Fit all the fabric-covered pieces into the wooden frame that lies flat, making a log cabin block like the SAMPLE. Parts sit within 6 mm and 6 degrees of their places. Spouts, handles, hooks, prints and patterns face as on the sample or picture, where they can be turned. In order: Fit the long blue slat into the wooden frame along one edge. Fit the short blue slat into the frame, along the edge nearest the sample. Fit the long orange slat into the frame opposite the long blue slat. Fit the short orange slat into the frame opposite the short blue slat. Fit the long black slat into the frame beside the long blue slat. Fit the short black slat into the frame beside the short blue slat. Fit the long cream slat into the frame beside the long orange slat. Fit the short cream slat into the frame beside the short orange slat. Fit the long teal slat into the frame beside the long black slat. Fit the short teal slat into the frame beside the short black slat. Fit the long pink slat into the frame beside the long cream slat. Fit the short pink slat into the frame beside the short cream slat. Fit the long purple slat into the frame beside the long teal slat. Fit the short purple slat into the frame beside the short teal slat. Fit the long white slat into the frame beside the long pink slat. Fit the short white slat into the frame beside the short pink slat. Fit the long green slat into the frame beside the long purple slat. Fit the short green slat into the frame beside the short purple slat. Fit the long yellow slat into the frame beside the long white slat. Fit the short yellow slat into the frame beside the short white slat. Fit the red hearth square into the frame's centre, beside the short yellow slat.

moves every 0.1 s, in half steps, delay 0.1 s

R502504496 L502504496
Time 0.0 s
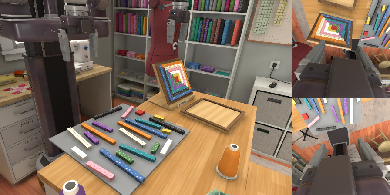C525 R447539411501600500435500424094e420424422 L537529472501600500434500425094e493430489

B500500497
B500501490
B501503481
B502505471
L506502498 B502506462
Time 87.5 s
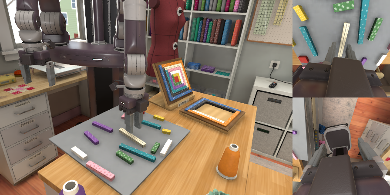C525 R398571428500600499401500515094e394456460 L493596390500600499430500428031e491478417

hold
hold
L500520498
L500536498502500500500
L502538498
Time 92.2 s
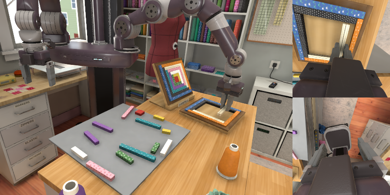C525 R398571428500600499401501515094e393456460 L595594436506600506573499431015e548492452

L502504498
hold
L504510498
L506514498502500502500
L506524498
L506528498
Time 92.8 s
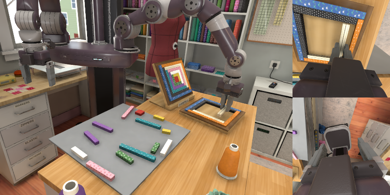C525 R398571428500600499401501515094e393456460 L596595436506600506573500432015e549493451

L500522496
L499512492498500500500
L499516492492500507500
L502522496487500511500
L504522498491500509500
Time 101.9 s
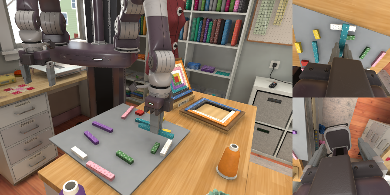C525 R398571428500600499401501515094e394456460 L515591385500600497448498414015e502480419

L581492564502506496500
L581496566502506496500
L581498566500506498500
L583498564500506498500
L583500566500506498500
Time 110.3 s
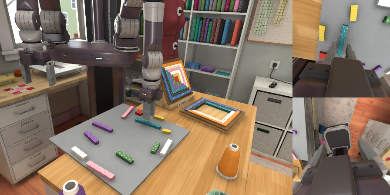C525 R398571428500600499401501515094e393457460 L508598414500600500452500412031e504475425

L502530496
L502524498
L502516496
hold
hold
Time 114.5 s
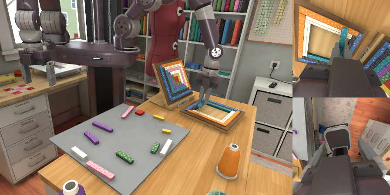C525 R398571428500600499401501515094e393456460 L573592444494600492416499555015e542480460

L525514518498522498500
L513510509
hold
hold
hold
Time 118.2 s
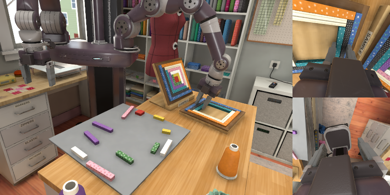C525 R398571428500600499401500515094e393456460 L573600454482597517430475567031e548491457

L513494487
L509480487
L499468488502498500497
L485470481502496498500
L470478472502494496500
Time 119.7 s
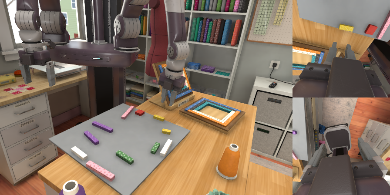C525 R398571428500600499401500515094e393456460 L526588431496599517413489548028e516470439

L392520500500486494500
L394524506500486496500
L395528514500486496500
L399530520500486494500
L419526520500488496500
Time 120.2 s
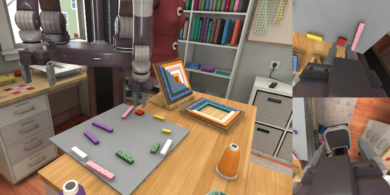C525 R398571428500600499401500515094e393456460 L496593433502599517407496537028e496470433

L445522514500492498500
L473516508
L492508501500498502500
hold
hold
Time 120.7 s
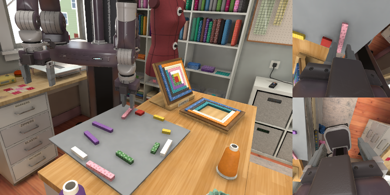C525 R398571428500600499401500515094e394456460 L486596436503599516405498532028e485473431

L500504496
hold
L500510496
L500524494498500500500
L499534492
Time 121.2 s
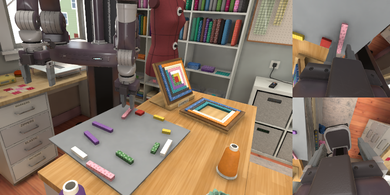C525 R398571428500600499401501515094e393456460 L486598437503599516405498531028e485474431

L500532494
L500526496
L500518494
hold
L502504494
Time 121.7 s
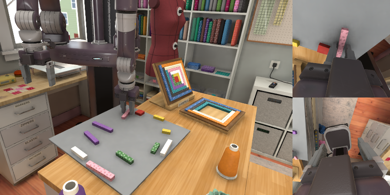C525 R398571428500600499401501515094e393456460 L485604436503599515405498532028e485481429

L502502496500500500472
hold
L500502494
hold
hold
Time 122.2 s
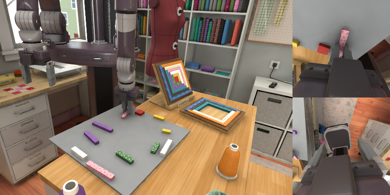C525 R398571428500600499401501515094e393456460 L485605436503599515405498532015e485481429

hold
hold
hold
L500500494
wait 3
L500490494500500506500
L500476494501498508500
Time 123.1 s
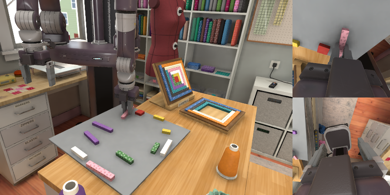C525 R398571428500600499401501515094e393456460 L485604436503599515405498532015e484481429

L502462494
Re494488525 L504456494e499436514
L519466489500494502500e512448521
Re494488523 L539480479498486500500e532462524
L566484467498476498500e545468535
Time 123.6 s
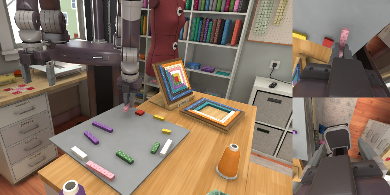C525 R398571428500600499401501515094e393457461 L488594435499599515404495528015e489471426

L585482460498470496500
L595482459498468494500
L600484465498466494500
L604486470498466494500
L605490476498466494500
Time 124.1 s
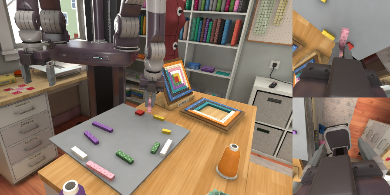C525 R398571428500600499401501515094e393457461 L512589426497599511400497499015e505468432

L607494482498466494500
L608498490498466494500
L608502496498466496500
L608506502498466496500
L609510508498466498500
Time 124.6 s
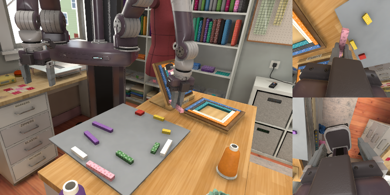C525 R398571428501600499401501515094e393457461 L540588424497600507405499468015e521470438

L605512512498466498500
L604516520498466498500
L602518526500466498500
L601522531500466500500
L597524533498466500500
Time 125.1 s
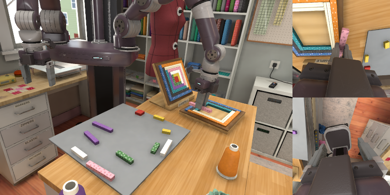C525 R398571428500600499401501515094e393457461 L567591430495600504419498441015e536478446

L578522530498472498500
L558516524500480498500
L533510512
hold
hold
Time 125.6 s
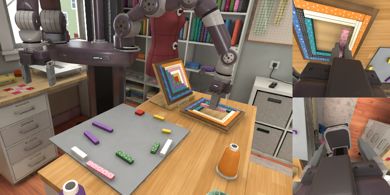C525 R398571428500600499401501515094e393457461 L581594436494600502432497427015e546487452

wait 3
L504506498
hold
hold
L504504498
hold
hold
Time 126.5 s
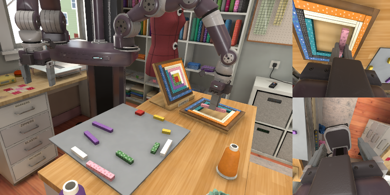C525 R398571428500600499401501515094e393457461 L582594436494600502431498427015e546487452

L506508498500498500500
L506512496
L506522496
L504528498
L498522502
L494512504502500500500
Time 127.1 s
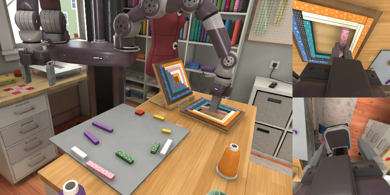C525 R398571428500600499401501515094e393457461 L582598436494600502432498427015e547490452

L498514502509500507500
L502522498513500515500
L504522496511500511500
L506516496504500504516
L506508496
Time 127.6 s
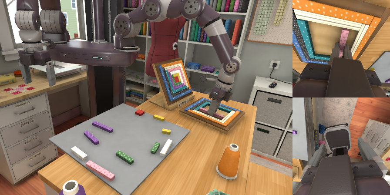C525 R398571428500600499401500515094e393457461 L581602437487599509432498426015e548496450

hold
hold
L502504498498500500500
L504500498484500503500
L504496498470498504500
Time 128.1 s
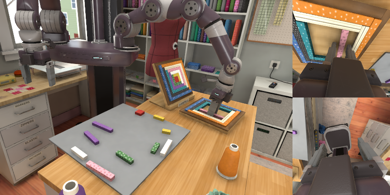C525 R398571428500600499401500515094e393457461 L582602437487599509432498426031e549497450

L504496498464496505500
L502500498466498505500
L500502494478498504500
L497502490
L491504485
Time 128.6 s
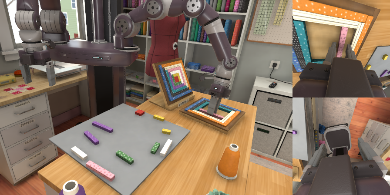C525 R398571428500600499401501515094e393457461 L581601437484597482434476429031e551494459

L487504481
L484504479
L487504481
L491504485
L497504490
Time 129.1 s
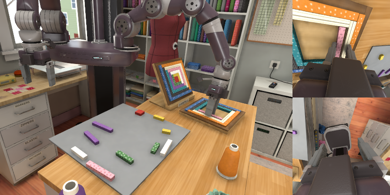C525 R398571428500600499401500515094e393457461 L577601432484597482434476429031e549492456

L502504494
hold
hold
L508500503
L513494509
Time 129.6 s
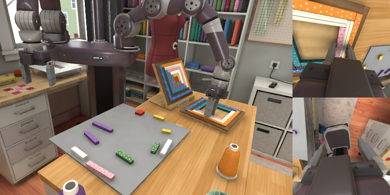C525 R398571428500600499401501515094e393457461 L577601431484597482434475429031e549492455

L508478503
L500466496
L485472485
L472484474502498498500
L451488456504498496500
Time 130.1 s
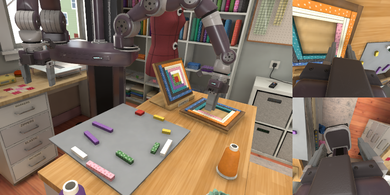C525 R398571428500600499401500515094e393457461 L575594431484597482434476429031e547487456

L431488441504496496500
L425488435502496494500
L423488434502496494500
L423490434502496496500
L423494434502496496500
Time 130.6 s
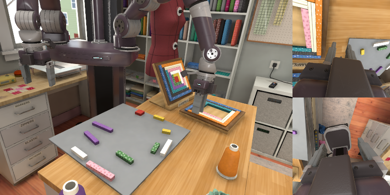C525 R398571428500600499401500515094e393457461 L556589415491598483436481426031e535478445

L421496434502496496500
L421496432502496496500
L423498432502496496500
L423500432502496494500
L421502432503496492500
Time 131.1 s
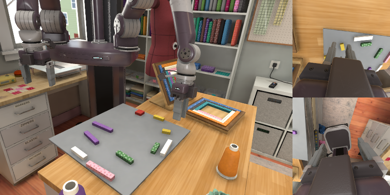C525 R398571428500600499401500515094e393457461 L534588398497599485438486423031e519473433

L421504432503496492500
L421506430502496494500
L421508430500496498500
L421512432500496498500
L421514432502496498500
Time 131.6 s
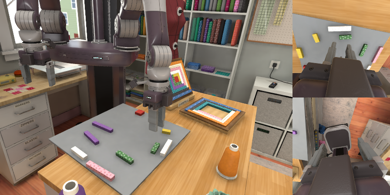C525 R398571428500600499401500515094e393457461 L511588380504599487441492420031e502475421

L423514432502496496500
L423516432500496494500
L421520430500496494500
L423522432502496494500
L423524432502496494500
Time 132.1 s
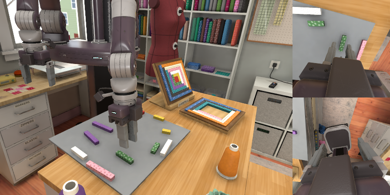C525 R398571428500600499401500515094e393457461 L489592363510599489443497418031e485484413

L425524433500496496500
L440520444500496496500
L457518459
L478512476
hold
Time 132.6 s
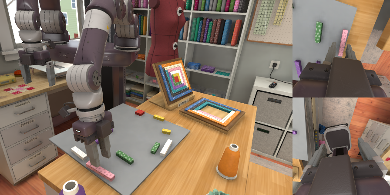C525 R398571428500600499401500515094e393457461 L473596350514599490446500416031e472499407

L502504494500500500500
hold
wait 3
L502504494
L499504492
hold
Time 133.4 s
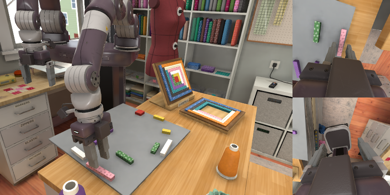C525 R398571428500600499401501515094e393457461 L473596350514598490446499416031e472500407

hold
hold
Re492494531 L502520494
L502536494
L502538496
L502530494
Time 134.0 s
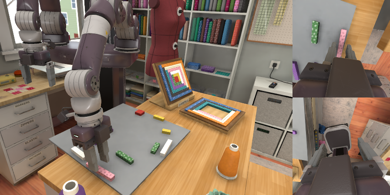C525 R398571428500600499401501515094e393458462 L473600350514598490446500416031e472503406

L500526496
L500516494
L502510494
hold
hold
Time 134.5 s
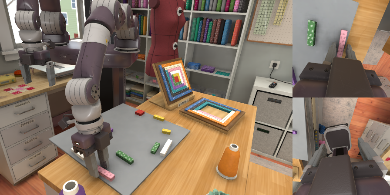C525 R398571428500600499401501515094e393458462 L472604350514598490446499416031e472507406

L502504494500500500469
hold
hold
hold
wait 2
L500492496
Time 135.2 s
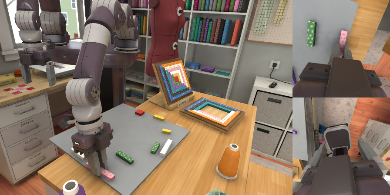C525 R398571428500600499401501515094e393458462 L473604350514598490446499416015e472507406

L500480496
L502466496
L504456496
L519468509502494500500
L538486523502486500500
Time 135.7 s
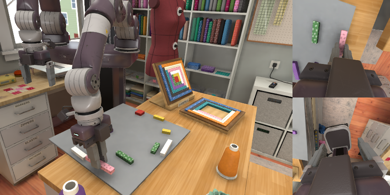C525 R398571428500600499401501515094e393458462 L473596350514598490446499416015e472500407

L561490540502480500500
L578488552502474500500
L585488558504472502500
L587490560504470500500
L587492560504470500500
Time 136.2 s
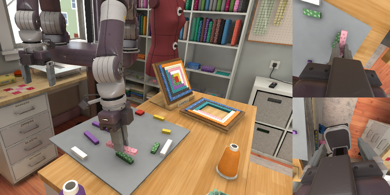C525 R398571428500600499401501515094e393458462 L489592362515599493463499407015e481488411

L587492560504472500500
L587494560504472498500
L589496562504470498500
L589496560502470498500
L587498560504472498500
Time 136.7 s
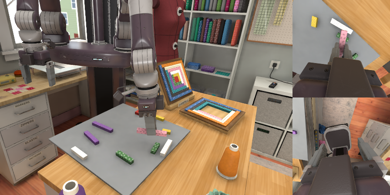C525 R398571428500600499401501515094e393458462 L512589379516599500489501401015e495480418

L589500560504472498500
L589502560502472496500
L589504562502470496500
L589504560504472496500
L589506560504472496500
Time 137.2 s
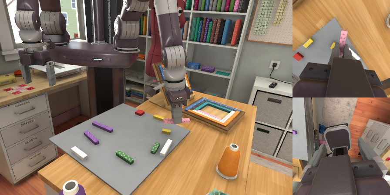C525 R398571428500600499401501515094e393458462 L535588397517598505516502401015e510477425

L589508560504470494500
L589508560502472494500
L589510560502472494500
L591512559502472494500
L591514559504472494500
